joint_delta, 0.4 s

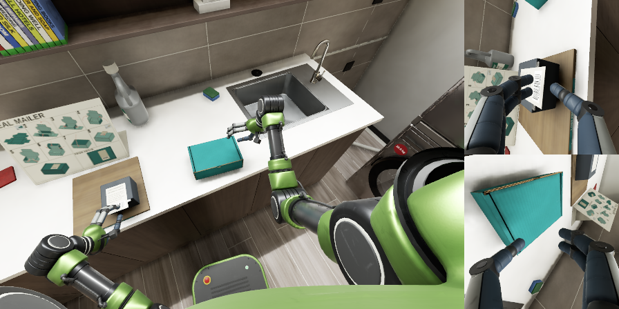R joints 7 20 95 9 -107 -84, 617 -171 1066, 23 72 -65, 4 67 75, 53, tips 0 -36 145, 12 35 147, -12 34 147. L joints 45 -14 121 24 -106 -48, 423 347 1008, 81 -30 -51, -55 -9 -83, 26, tips 0 22 145, 12 -21 147, -12 -21 147. Torso joints 749. Base. Camera 101 -18 1742, 53 -14 -84, -26 -97 0

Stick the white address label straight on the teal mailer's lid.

R500500499500500500499t500500500i500500500m500500500 L483524474499504505501t500500500i500500499m500501499 B500500500
